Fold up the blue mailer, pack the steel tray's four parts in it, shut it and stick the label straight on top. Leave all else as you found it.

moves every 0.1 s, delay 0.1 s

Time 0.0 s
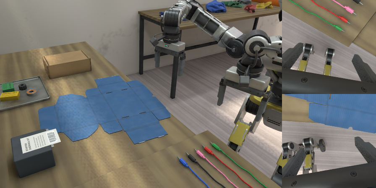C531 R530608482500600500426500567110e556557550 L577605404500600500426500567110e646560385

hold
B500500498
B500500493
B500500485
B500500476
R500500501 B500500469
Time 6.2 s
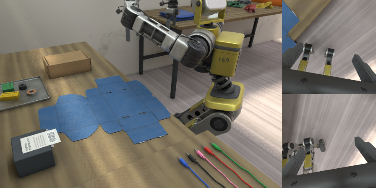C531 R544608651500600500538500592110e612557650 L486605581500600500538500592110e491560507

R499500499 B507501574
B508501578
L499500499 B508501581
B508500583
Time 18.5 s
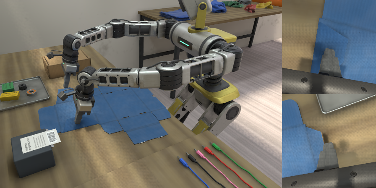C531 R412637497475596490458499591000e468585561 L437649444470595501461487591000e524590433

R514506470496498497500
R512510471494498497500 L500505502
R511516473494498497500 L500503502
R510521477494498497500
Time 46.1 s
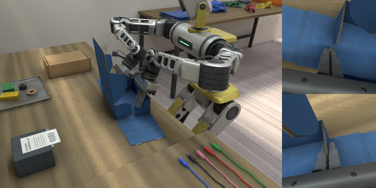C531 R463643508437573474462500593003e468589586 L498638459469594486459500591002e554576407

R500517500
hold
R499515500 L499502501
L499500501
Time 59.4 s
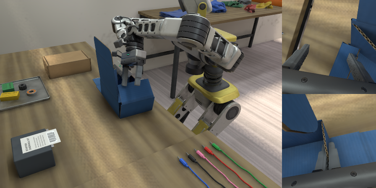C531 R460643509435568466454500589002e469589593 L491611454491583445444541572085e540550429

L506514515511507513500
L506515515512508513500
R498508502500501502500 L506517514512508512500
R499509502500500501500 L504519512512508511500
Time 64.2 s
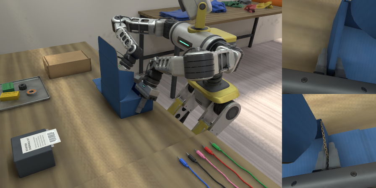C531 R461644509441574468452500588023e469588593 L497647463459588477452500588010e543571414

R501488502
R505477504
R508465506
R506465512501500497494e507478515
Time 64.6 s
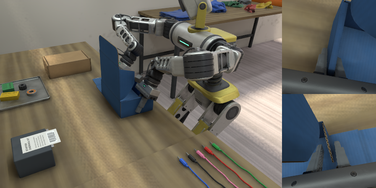C531 R463637511441574468452500588025e470583595 L496647463457587476452500587009e543571414

R501476521504500492500
R496489529507500488489
R493498533508500485500
R490503535508500483497
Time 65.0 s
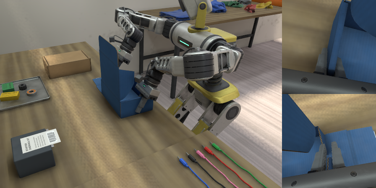C531 R463628520451583473452500587013e475578607 L496647463457587476452500587009e543571414

R488507534509500483500
R486510533509500483500
R484513532509500484500
R483515532509500484490e505501508
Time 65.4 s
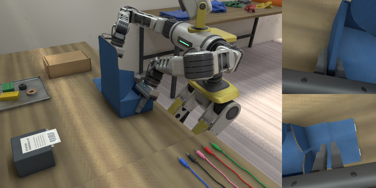C531 R457631535473595484452501588009e480580615 L496647463457587476452500588009e543571414

R483515532509500483500
R483516531509500485500
R484522528507500488500
R487526523505500492500
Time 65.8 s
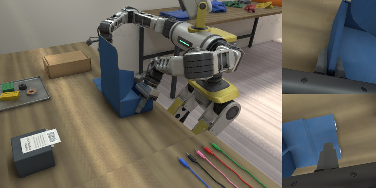C531 R450638548495600497452500588000e480582616 L496647464457587476452500588009e543571414

R490529518503500496500
R493528511
R497524505
R500517501
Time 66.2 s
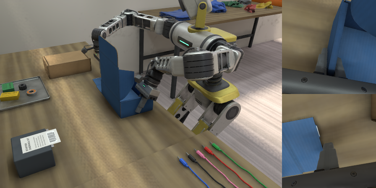C531 R446649555501600500452500588000e481585617 L496647464457587476452500588009e543571414

R500508499
hold
hold
R502504496 L499508499499500502500
R505504493 L498508500500500500500
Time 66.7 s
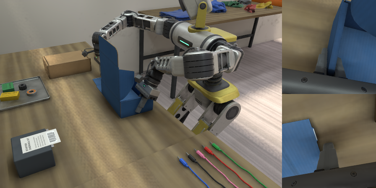C531 R447651555500600500452500588000e481586617 L496647464457587476452500588009e543571414

R506504490
R507504489
R505504491
R504503494
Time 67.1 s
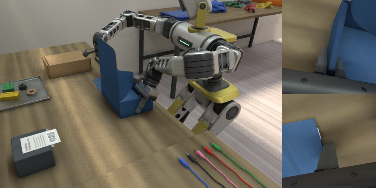C531 R448651553500600501452499588000e480586616 L496648464459588477452500588009e543571414

R503497494
R503491494
R504484492 L499506499
R506480489e498490496
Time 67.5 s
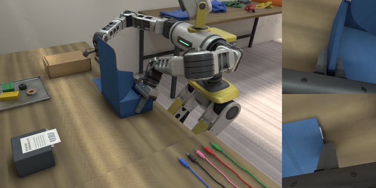C531 R448649552500600502452499588000e479585615 L496648464459588477452500588009e544571414

R508478485
R510477481
R514479475
R518482468
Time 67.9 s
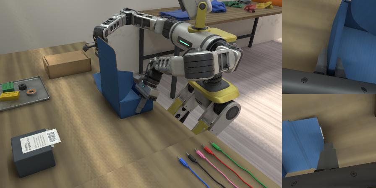C531 R450639548499600502453498588000e478581612 L496648464459588477452500588009e544571414

R522491461
R522502460
R515516474
R507528490e496506494
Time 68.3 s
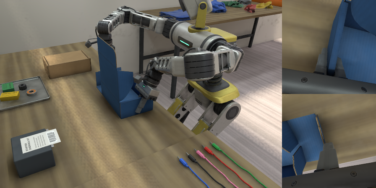C531 R458633533499600500452500588000e473579603 L496648464459588477452500588009e544571414

R500531501
R497524505
R496524508
R495524508
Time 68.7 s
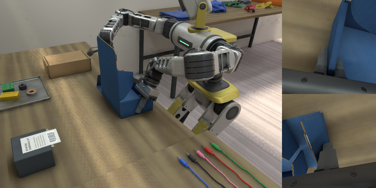C531 R458645534500600501452500588000e473582604 L496648464459588477452500588009e544571414

R497520505
R499515501
R501508496
R503504493
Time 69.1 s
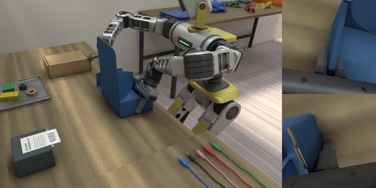C531 R457651536500600500452500588000e474585605 L496648464459588477452500588009e544571414

R504504492
R503503493499500499500
R503501494
R503497494
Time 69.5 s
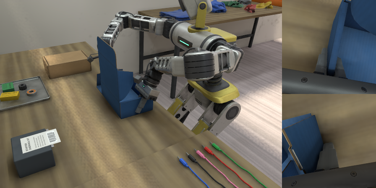C531 R457651536500600501453499588000e473585604 L496648464459588477452500588009e544571414

R503490493498499502500
R503484493496499505500
R505481491494499508500
R506480489492499510500
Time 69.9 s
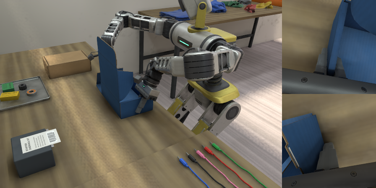C531 R457647535495600499452499588000e474583606 L496648463459588477452500588009e544571414

R508479485491499512500e505490507
R510478483491499513500
R512479479491499514500
R513481476490499515500 L498507500
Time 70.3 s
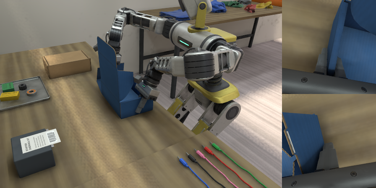C531 R460638531477597489453499588000e476579608 L497647463458588477452500588009e544571414

R515485472490498515500
R514490471490497515500
R512493474492496513500
R508495479494495510500
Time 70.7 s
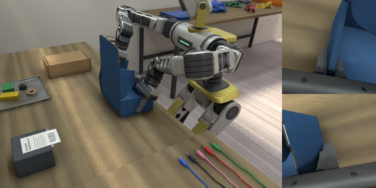C531 R465630522463591482456500590000e473576602 L497647464457587476452500588010e543571414

R505489484
R504483487497496507525
R502484491
R501490494498498503540
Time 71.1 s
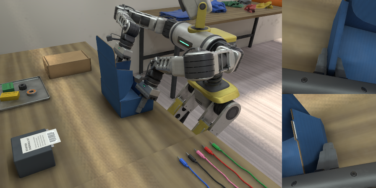C531 R467625517458588479454499589012e472574599 L497647463459588477452500588010e544572413

R504502493498498501539
R505513493498498500540e498503497
R501519497499499500521e498507498
R500521499499500500511e498508500
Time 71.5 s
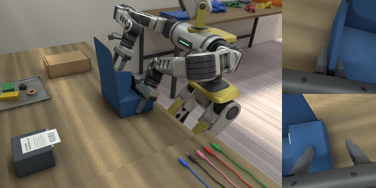C531 R468627516457587477452499588079e472575598 L497648464459589478452499588010e544572414

R500523499
R501522498
R502517495
R504511492500499500480
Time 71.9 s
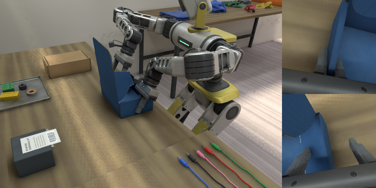C531 R468635515457587476452500588086e471579596 L497648464459589478452500588009e544571414

R504507490
R504506491500500500464
R501509496
R498513502501500500493
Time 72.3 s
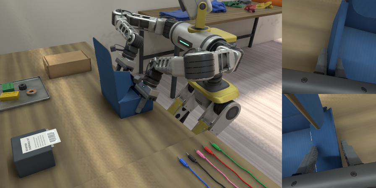C531 R471638511457587475452501588046e469580592 L496648464459589478452500588009e544571414

R497512505501500500500
R496509507501500500480
R496508506
R496507506501500500490
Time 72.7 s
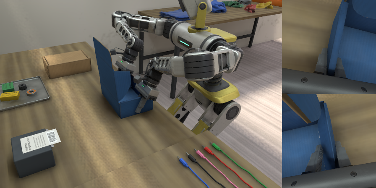C531 R470642513457587476452500587023e469582594 L496648464459589478452500588009e544571414

R496507505501501500486
R497507504
R498507502
R498509501
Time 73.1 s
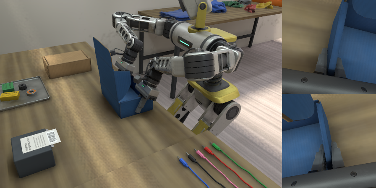C531 R469643514456587476452500588011e470583595 L496648464459589478452500588009e544572414

R498514501
R499517501
R499518501501499499497
R499517500
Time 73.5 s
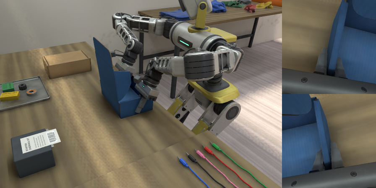C531 R469646515456586476452500588009e470585595 L496648464459589478452500588009e544572414

R499518500
R499519500e499506499
hold
hold
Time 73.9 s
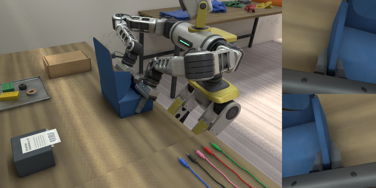C531 R469647515456587477453500588009e469585594 L496648464459588478452499588009e543571414

R498517500500499500500
hold
hold
R498511499 L499504498
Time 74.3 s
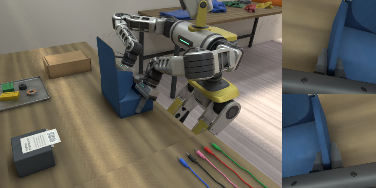C531 R469647515457587477453500588009e469585594 L496648464459588478452499588009e543571414

R498506500 L499502498
R498500499 L499497498
R498496499 L499493498
R498495499 L498492498
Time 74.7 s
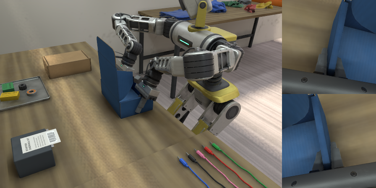C531 R469647515458588477452500588009e469585594 L496647464459588478452500588010e544571414

hold
R499499501
hold
L500500499
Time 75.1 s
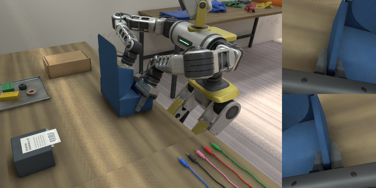C531 R469646514457587476452500588009e470584595 L496646464457587476452500588009e543570414

B500500495
B500500486
B500500474
B500500464
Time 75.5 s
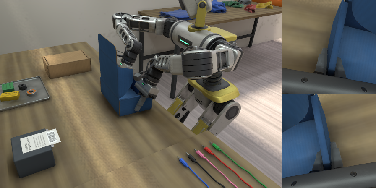C531 R468646517456587477454500589009e472584599 L494646466456587478454500589009e539570416

L500500500 B500500455
R500500502 L500500500500500500500 B500500446
B500500438
B500500432
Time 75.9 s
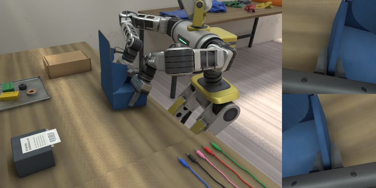C531 R468646533453587484468500595009e485584614 L486646478454587484468500595009e522570423

B500500427
B500500423
B500500420
L499500500 B500500418
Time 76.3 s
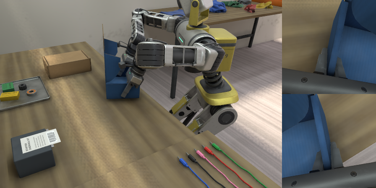C531 R472646556451587494489500599009e506584632 L478646499451587495489500599009e500570437

B500500419
R501500501500500500500 B500500421
L500499499 B500500424
B500500427
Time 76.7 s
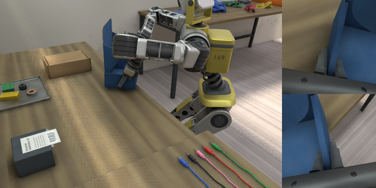C531 R481646580451587506513500599009e533584646 L473646523451587507513500599009e481570458

B500500433
B500500440
R500500500 B500500449
L499500498 B500500458
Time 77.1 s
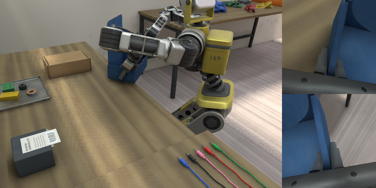C531 R493646597453587515532501595009e555584651 L474646543453587516532500595009e469570476

B500500467
R500500500 B500500477
B500500488
R499500500 L499500498500499500500 B501500499
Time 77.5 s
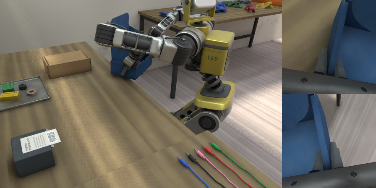C531 R500646604454587519540501592009e564584653 L476646551455587520540500592009e466570484

B503500509
B506500518
B509500527
B512500537
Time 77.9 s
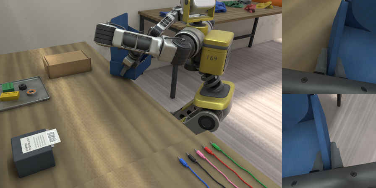C531 R495646602454587518537501593009e556584653 L474646549454587518537500593009e466570480

B514501546
R499500500 L499500498 B517501554
B520501560
B522501567
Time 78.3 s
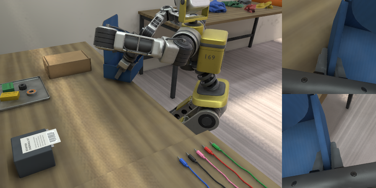C531 R480646592452587511523501597009e530584651 L466646536452587511523500597009e468570466

B523502572
R500500500501499500500 B524502577
B525502580
B526502582
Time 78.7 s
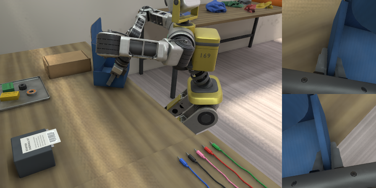C531 R458646574451587500501500600009e494584641 L457646516451587501501500600009e475570447

B527502583
B527502583
L500499499 B526502581
L500499499 B525502579
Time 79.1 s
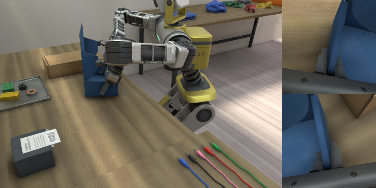C531 R440646548452587488477500597009e458584622 L453646491452587488477500597009e487570429

B524502575
B523501571
B521501565
R500500502500500500500 B518501558
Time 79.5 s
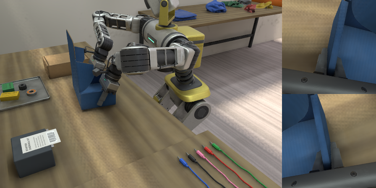C531 R430646521456587478456500590009e432584599 L455646469456587478456500590009e501570416

B516501550
L500499500 B514501542
B511500534
B508500525
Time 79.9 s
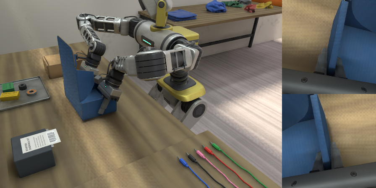C531 R426646503459587472444501583009e418584582 L458646455459587472444500583009e511570410

B505500515
R499499502 L499499500
hold
hold
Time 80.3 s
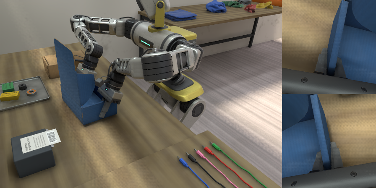C531 R425646499460587470441501581009e416584579 L459646452460587471441500581009e512570409

hold
R500500499500500500500 L499500499500500500500
R498500496500501500500 L496500495500501500500
R495499490500502500500 L492500489500502500500
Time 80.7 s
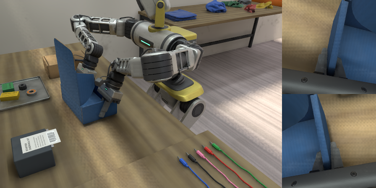C531 R425646499460587471441501581009e416585578 L459646452460587471442501581009e513570409

R491499484500503501500 L486500481500503501500
R488499480500504501500 L483500477500504501500
R489499482500504501500 L484500478500503501500
R492500486500503500500 L488500484500503501500
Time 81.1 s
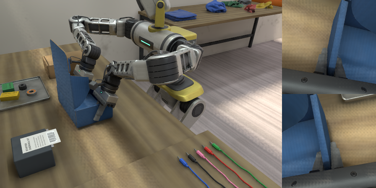C531 R421646492459587473445500584009e415585571 L453646443458587473446500584009e518571406

R495503493 L493503491
R498505498500501500525 L498505497500500500525
R500504500 L500504500
R500502500 L500501500e499497501
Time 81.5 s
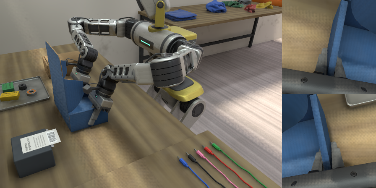C531 R420646489458587473447500585034e415585569 L451647440458587474447500585027e519572405

R501494501501500499500 L501494501500500499500
R502483501502500498500 L502484502501500498500
R503468502503500496500e501478503 L503469502503500496500
R503459503504500493507 L504459500504500493495
